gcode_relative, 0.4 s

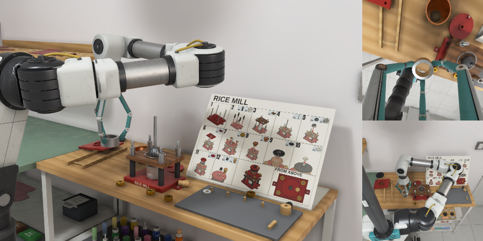R 372 -91 135, 0 0 -100, -24 -97 0, 53, tips 0 -32 199, 29 17 199, -29 16 199. Base. Camera -531 -906 471, 83 50 -22, 52 -85 2

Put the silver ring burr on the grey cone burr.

G91 G1 X20.1 Y-55.6 Z60.6 A0.1 B0.0 C-0.4 S37.9
